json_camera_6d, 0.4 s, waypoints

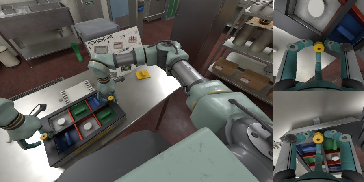R -151 42 635, 0 64 77, -6 77 -64, 38, tips 0 -27 147, 23 13 146, -23 13 147. L -419 206 496, 0 64 76, 98 -16 13, 38, tips 0 27 147, 23 -14 147, -23 -14 146. Base. Head -27 50. Camera 595, 0 -64 -77
{"right": {"position": [-0.151, 0.042, 0.635], "rotation": [0.998, 0.047, -0.042, -0.063, 0.766, -0.640], "gripper": 0.038, "thumb": [0.000, -0.027, 0.147], "index": [0.023, 0.013, 0.146], "middle": [-0.023, 0.013, 0.147]}, "left": {"position": [-0.419, 0.206, 0.496], "rotation": [-0.213, -0.746, 0.631, 0.977, -0.164, 0.135], "gripper": 0.038, "thumb": [0.000, 0.027, 0.147], "index": [0.023, -0.014, 0.147], "middle": [-0.023, -0.014, 0.146]}, "base": [0.000, 0.000, 0.000], "head": [-0.464, 0.868]}

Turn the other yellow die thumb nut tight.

{"right": {"position": [-0.151, 0.042, 0.635], "rotation": [0.635, -0.591, 0.497, 0.772, 0.484, -0.411], "gripper": 0.037, "thumb": [0.000, -0.027, 0.147], "index": [0.023, 0.014, 0.146], "middle": [-0.023, 0.013, 0.147]}, "left": {"position": [-0.418, 0.205, 0.496], "rotation": [-0.919, -0.302, 0.254, 0.395, -0.702, 0.592], "gripper": 0.037, "thumb": [0.000, 0.026, 0.147], "index": [0.022, -0.013, 0.147], "middle": [-0.023, -0.014, 0.146]}, "base": [0.000, 0.001, 0.000], "head": [-0.463, 0.868]}
